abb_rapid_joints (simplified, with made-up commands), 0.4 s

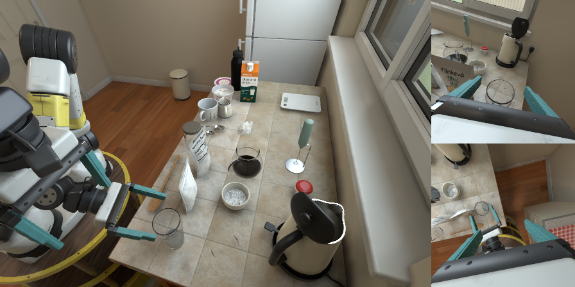R joints -14 7 0 77 -9 98 13, 498 -126 403, 0 0 -100, 0 -100 0, 110. L joints -10 21 43 138 78 -72 139, 530 -16 185, 86 23 -46, 26 -97 0, 110. Camera 798 -226 733, -25 67 -70, 95 30 -5
T_ROB_R: MoveAbsJ [-14.4,6.9,-0.3,77.0,-9.0,98.2,13.0], v10, fine, tool0;
T_ROB_R: g_MoveTo 110.0;
T_ROB_L: MoveAbsJ [-9.5,20.5,43.2,138.2,78.2,-71.7,139.2], v10, fine, tool0;
T_ROB_L: g_MoveTo 110.0;

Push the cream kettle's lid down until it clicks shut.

T_ROB_L: MoveAbsJ [-6.1,16.5,42.7,134.6,79.4,-66.1,132.2], v100, fine, tool0;
